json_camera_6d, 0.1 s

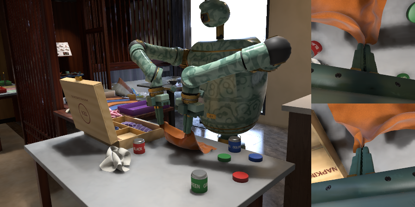R 22 80 1152, 14 99 10, 60 -1 -80, 2. L 124 104 1021, -4 95 31, 62 27 -74, 2. Base. Camera 437, -5 -98 -21
{"right": {"position": [0.022, 0.080, 1.152], "rotation": [0.785, -0.170, 0.596, 0.604, -0.005, -0.797], "gripper": 0.002}, "left": {"position": [0.124, 0.104, 1.021], "rotation": [0.782, -0.164, 0.601, 0.622, 0.271, -0.735], "gripper": 0.002}, "base": [0.000, 0.000, 0.000]}

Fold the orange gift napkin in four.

{"right": {"position": [0.011, 0.096, 1.145], "rotation": [0.786, -0.167, 0.595, 0.603, -0.006, -0.798], "gripper": 0.004}, "left": {"position": [0.112, 0.119, 1.014], "rotation": [0.782, -0.159, 0.603, 0.621, 0.272, -0.735], "gripper": 0.004}, "base": [0.000, 0.000, 0.000]}
